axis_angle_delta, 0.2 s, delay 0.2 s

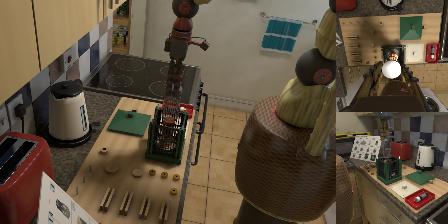R 455 155 1218, 0 2 -100, 27 -96 -2, 56. Camera 115 1074 1738, 30 -79 -54, -90 -42 11

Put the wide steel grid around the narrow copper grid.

position: 0.3 -0.9 -0.5; rotation: -0.96 -0.28 0.11 0.6; gripper: 4.8
